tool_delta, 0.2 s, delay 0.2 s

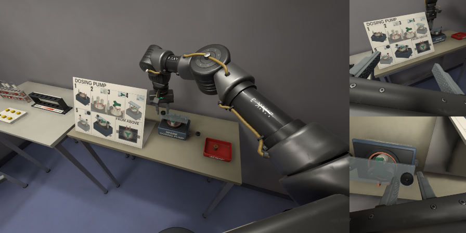R -62 475 527, 0 100 0, -100 0 -8, 38. L -549 385 190, 59 15 79, 73 34 -60, 110. Head -14 44. Camera 1468, 0 70 72, 100 0 0

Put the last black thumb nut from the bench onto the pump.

R507480468500500476500 L500500500500500500500
